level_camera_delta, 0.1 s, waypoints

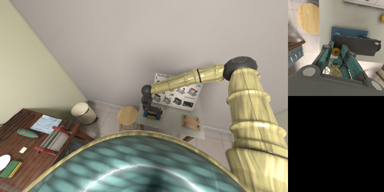R 23 742 452, 0 100 0, 91 0 -41, 24. Camera 864, 0 78 62, 100 0 0

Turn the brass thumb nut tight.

R500500499500589500493
